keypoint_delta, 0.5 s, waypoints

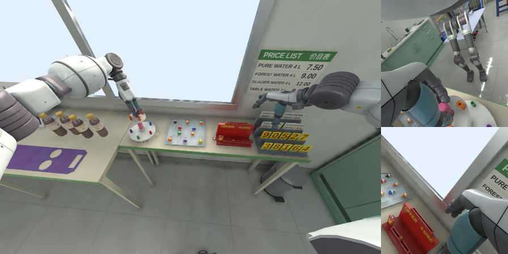R 359 414 456, -3 99 10, -30 -10 95, 119, tips 21 -14 152, 30 130 154, 6 130 154. L -325 476 559, 1 100 0, -70 1 71, 21, tips 22 -36 153, 30 -75 155, 6 -79 154. Base. Camera 678, 0 74 68, 100 0 0

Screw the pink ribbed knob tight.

R500499500t500500500i500500500m500500500 L500500500497499502503499496t500501499i500499500m500499500 B500500500
